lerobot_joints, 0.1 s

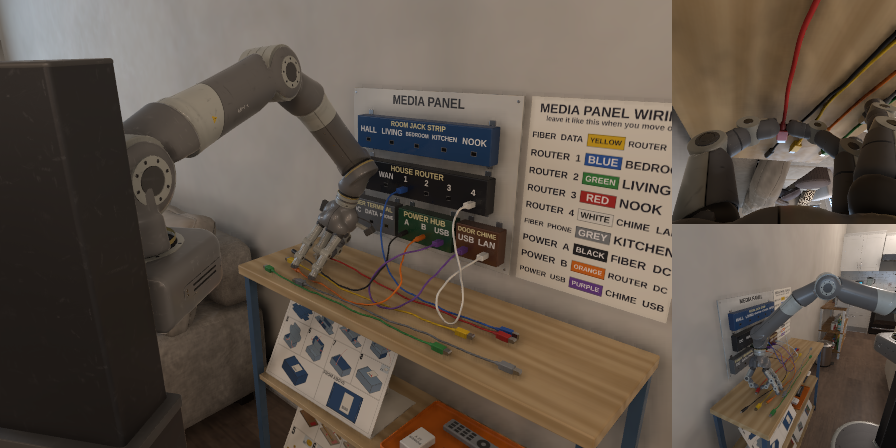R joints 15 67 -6 68 -131 -62 -2, 723 -115 25, 6 34 -94, -94 33 6, 8, tips 0 -18 158, 30 110 169, 0 14 160, -30 105 171. Torso joints 808. Base. Camera -561 -465 582, 92 23 -33, 23 -97 -3
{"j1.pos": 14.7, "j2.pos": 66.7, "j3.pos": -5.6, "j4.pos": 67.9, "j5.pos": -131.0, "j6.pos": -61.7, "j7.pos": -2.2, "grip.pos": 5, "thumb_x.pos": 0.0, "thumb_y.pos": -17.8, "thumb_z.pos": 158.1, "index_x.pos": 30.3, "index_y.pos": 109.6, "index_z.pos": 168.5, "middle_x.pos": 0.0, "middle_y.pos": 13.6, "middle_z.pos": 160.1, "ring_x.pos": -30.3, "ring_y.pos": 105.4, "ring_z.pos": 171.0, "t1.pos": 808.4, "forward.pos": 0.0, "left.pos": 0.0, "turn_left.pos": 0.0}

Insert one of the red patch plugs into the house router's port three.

{"j1.pos": 14.6, "j2.pos": 65.6, "j3.pos": -5.8, "j4.pos": 68.4, "j5.pos": -130.9, "j6.pos": -62.4, "j7.pos": -1.8, "grip.pos": 0, "thumb_x.pos": 0.0, "thumb_y.pos": -9.8, "thumb_z.pos": 154.1, "index_x.pos": 30.3, "index_y.pos": 101.6, "index_z.pos": 173.5, "middle_x.pos": 0.0, "middle_y.pos": 1.6, "middle_z.pos": 154.1, "ring_x.pos": -30.3, "ring_y.pos": 97.4, "ring_z.pos": 175.0, "t1.pos": 808.4, "forward.pos": 0.0, "left.pos": 0.0, "turn_left.pos": 0.0}
